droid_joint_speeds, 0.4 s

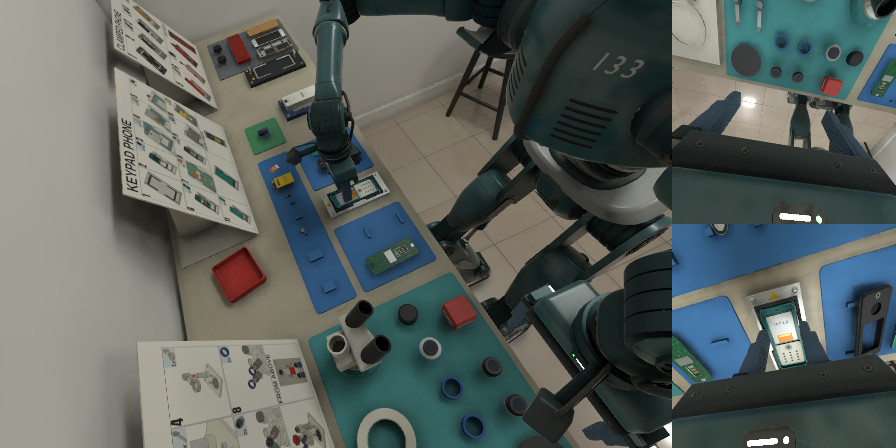R joints 84 49 -99 113 -99 79 -114, 408 -192 40, 0 0 -100, -1 -100 0, 41. L joints -13 121 22 127 119 -77 44, 330 298 230, 0 0 -100, 0 -100 0, 110. Torso joints 343. Base. Camera 516 289 665, -8 -54 -84, -92 37 -15

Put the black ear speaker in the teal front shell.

[0.00, -0.01, 0.09, -0.34, 0.09, 0.04, 0.48, 0.66, 0.00, 0.00, 0.00, 0.00, 0.00, 0.00, 0.00, 0.00, 0.000, 0.000, 0.000, 0.000]
